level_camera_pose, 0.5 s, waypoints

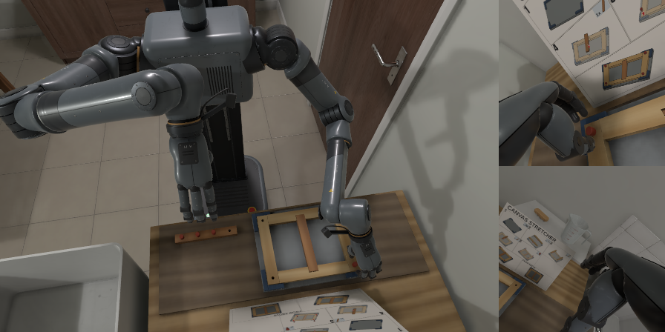R -105 575 293, 0 100 0, 10 0 -99, 96, tips 17 -13 122, 29 106 123, 6 107 125, -18 107 121. L 305 984 242, 6 99 9, -43 -6 90, 34, tips 16 -21 123, 26 -72 124, 6 -72 124, -15 -70 121. Base. Camera 1065, -2 85 52, 100 3 0
R474644323500600500510500401096t500500500i500500500m500500500r500500500 L576746310506599509457494590034t500500500i500500500m500500500r500500500 B500500500

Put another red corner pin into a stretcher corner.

L576742311514599506457501590035t500501500m500499500r499497500
